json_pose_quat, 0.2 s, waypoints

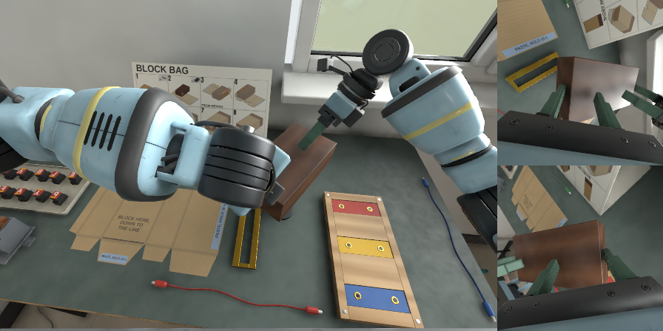R 567 -144 215, -6 47 -88, 79 -52 -33, 80. L 439 -31 213, 53 -21 -82, 56 -64 52, 53. Base. Head 0 49. Camera 177 0 563, 66 0 -75, 0 -100 0
{"right": {"position": [0.567, -0.144, 0.215], "rotation": [0.229, -0.867, -0.434, -0.082], "gripper": 0.080}, "left": {"position": [0.439, -0.031, 0.213], "rotation": [0.208, 0.880, 0.370, 0.213], "gripper": 0.053}, "base": [0.000, 0.000, 0.000], "head": [-0.001, 0.850]}

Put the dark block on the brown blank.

{"right": {"position": [0.561, -0.138, 0.216], "rotation": [0.243, -0.861, -0.440, -0.076], "gripper": 0.078}, "left": {"position": [0.444, -0.035, 0.216], "rotation": [0.223, 0.875, 0.368, 0.220], "gripper": 0.050}, "base": [0.000, 0.004, 0.005]}
